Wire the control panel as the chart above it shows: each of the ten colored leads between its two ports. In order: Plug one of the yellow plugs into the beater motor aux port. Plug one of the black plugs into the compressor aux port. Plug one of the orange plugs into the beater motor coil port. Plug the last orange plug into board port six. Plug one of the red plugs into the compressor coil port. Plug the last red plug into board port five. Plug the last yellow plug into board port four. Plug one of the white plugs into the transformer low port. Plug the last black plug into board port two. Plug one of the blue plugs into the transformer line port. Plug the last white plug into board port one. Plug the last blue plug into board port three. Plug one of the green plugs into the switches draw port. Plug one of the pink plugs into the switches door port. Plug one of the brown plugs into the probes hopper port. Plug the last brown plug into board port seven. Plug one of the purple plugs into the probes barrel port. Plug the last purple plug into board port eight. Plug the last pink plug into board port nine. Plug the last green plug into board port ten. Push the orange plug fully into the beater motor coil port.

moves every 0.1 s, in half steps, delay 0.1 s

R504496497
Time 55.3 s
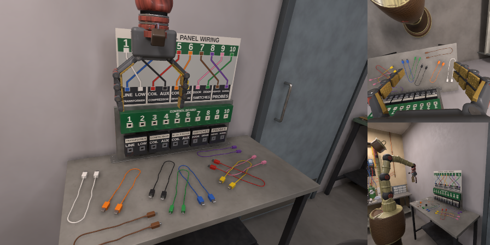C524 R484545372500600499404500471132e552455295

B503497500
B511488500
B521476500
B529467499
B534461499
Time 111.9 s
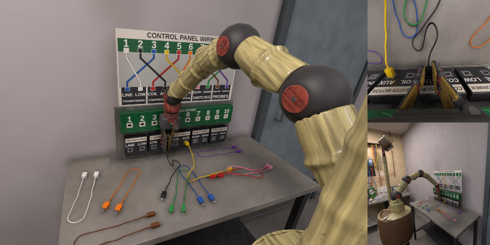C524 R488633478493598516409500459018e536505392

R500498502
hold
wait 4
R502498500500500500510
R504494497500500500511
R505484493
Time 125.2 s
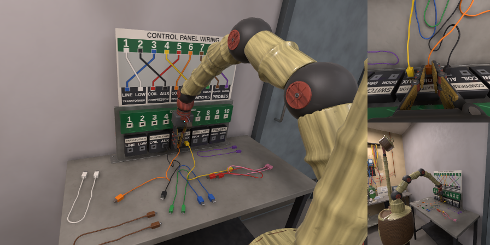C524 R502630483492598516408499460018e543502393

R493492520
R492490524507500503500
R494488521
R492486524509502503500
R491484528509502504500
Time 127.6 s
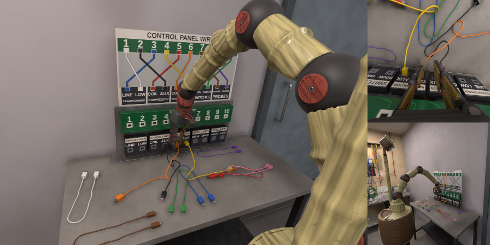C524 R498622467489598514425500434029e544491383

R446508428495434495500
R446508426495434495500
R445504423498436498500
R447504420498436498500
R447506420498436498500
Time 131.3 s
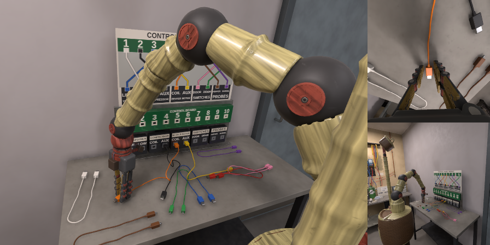C524 R452647407497600495581500441029e512501365

hold
hold
hold
hold
hold
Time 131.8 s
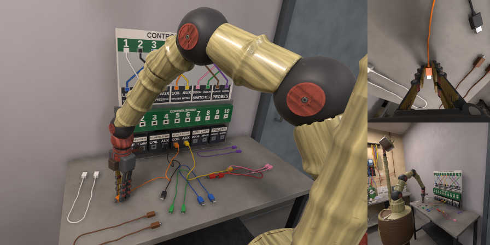C524 R452647407497600495581500441018e512501365

hold
hold
R500482500
R496466501502502500500
R479440506502510500500
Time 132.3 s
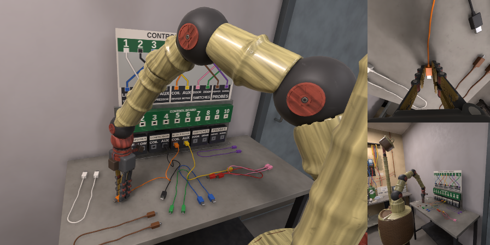C524 R452645407497600496580500441018e513500364

R459422509500518500500
R438406515498530500500
R424402518498538500500
R416402521500542500500
R417400525500542502500
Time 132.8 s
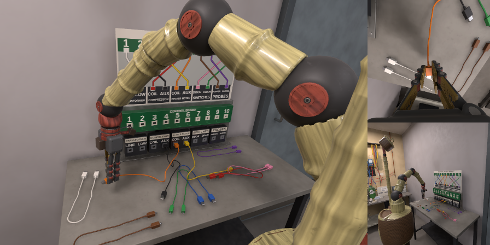C524 R440627410497600496567500426018e512496362

R432396531500540502500
R458394538500540502500
R518412543500542502500
R577438545500542502500
R617468540500542502500
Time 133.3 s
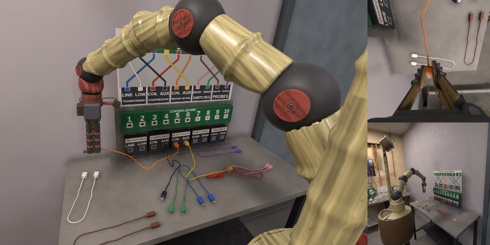C524 R429601420495600498532500405018e515492362

R630486531500542500500
R631500525500540498500
R629502525500540498500
R629504527500542498500
R629502527500542498500
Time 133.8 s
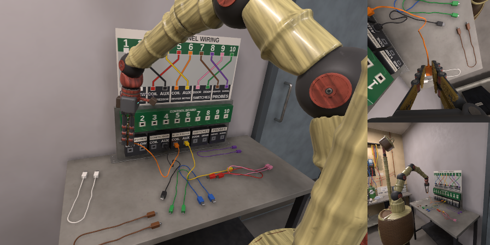C524 R458599428493600500499500400018e530482362

R631502527500542498500
R631500525500540498500
R631502525500540498500
R629502527502542498500
R631502529502542498500
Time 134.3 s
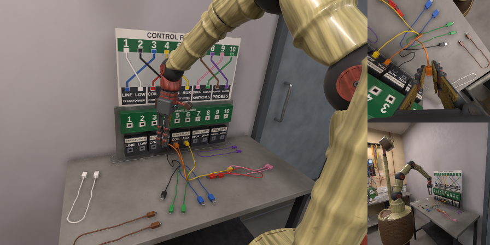C524 R491600436494600502462500407018e546474361

R628502534500540500500
R620500547500540500500
R608498566500542498500
R574496592502542498500
R537492613502542498500
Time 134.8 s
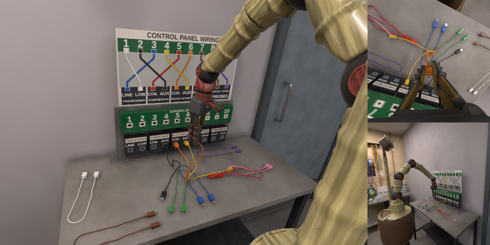C524 R524601449495600504428499431018e560474367

R496490625502542498500
R469488620502540500500
R462488594502528500500
R467488567504516499500
R477490543504508501500
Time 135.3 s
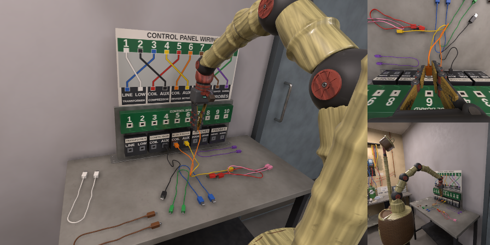C524 R521600476498600504411500455018e555485382

R485490529502504502500
R491494520
R494496513
hold
R500496500
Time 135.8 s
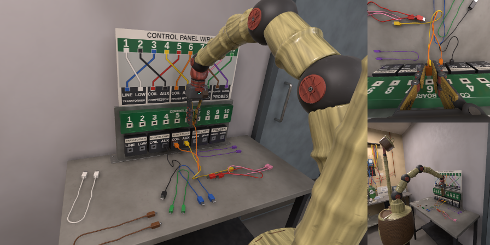C524 R517599484498600506409500459018e553490388

hold
hold
hold
hold
R502498500
R502498502
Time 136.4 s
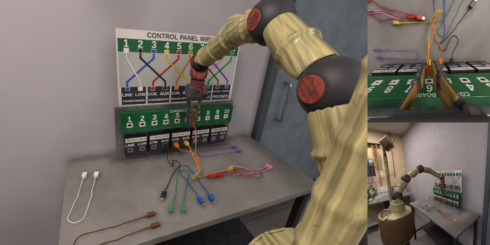C524 R517599484498600506409500459018e553490388

R501498504498502500500
R501496506496502501500
R501498506496502499500
R501498504
hold
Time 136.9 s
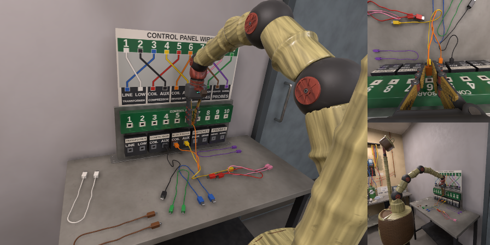C524 R516599486498600503408500460018e552493390

hold
hold
hold
hold
R502498500498500500500
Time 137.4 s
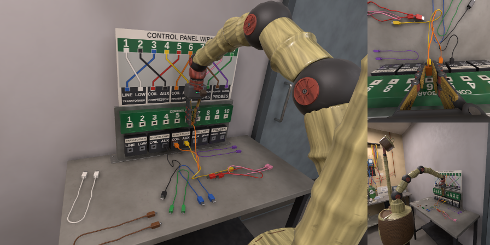C524 R516599486498600503408500460018e552493390

R502496500496500499500
R502496502491500497500
hold
R502498502
R500496502
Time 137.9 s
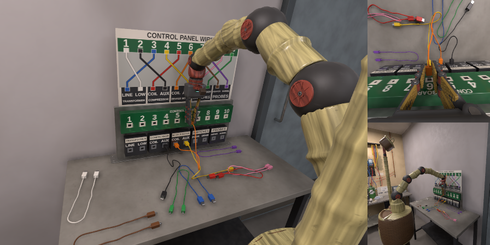C524 R516599487500600499408499460018e551496393

R499494504
R497494509
R498498511
R497500509
R498500511
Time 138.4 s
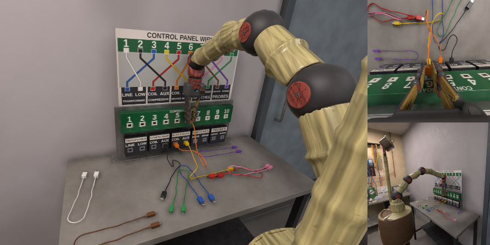C524 R515598489500600499408499460018e550498395

R498500513
R498498513502500502500
R497498515
R495496519
R494496521505500503500
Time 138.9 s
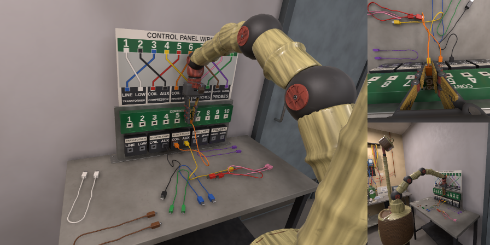C524 R515598489500600498408499460018e550500396

R492494526507502503500
R491492528509502504500
R505498495498500498500
hold
R505498495500500500500
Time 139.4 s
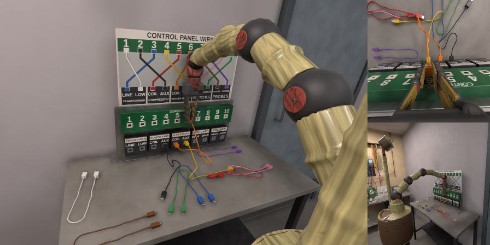C524 R514598491500600497409499459018e549501397

hold
hold
hold
hold
hold
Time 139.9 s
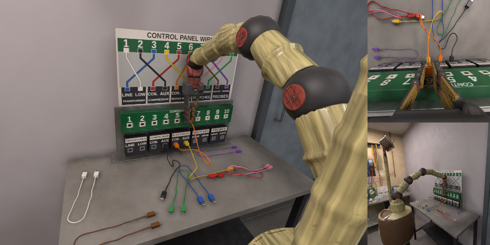C524 R514598491500600498409499459018e550500397

hold
R503498495500500500510
R503498495500500500509
hold
hold
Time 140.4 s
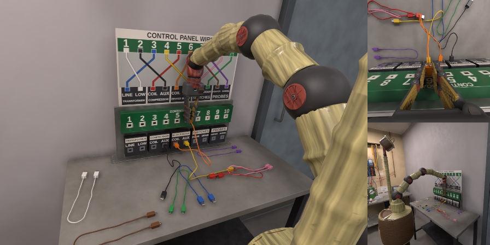C524 R514599490500600498409499459023e550499396

hold
hold
R504496497
R507488493
R509480484
R520474464500490500503
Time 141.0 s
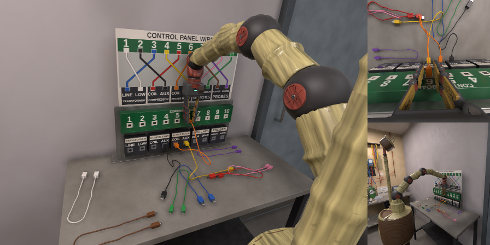C524 R514598490500600498409499459027e550499396

R534478443500474500500
R548494428500458500500
R555518423500446500500
R557540424500440500500
R556550429500438500500
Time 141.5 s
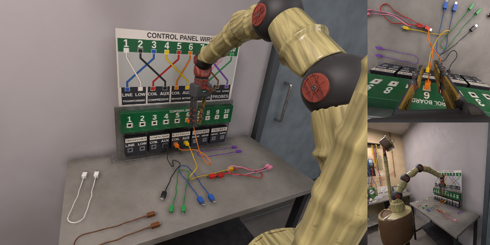C524 R523597476500600499423499437030e555486385

R555554431500438500500
R553558433500438500500
R553560435500438500500
R552562438500438500500
R548566440500438500500
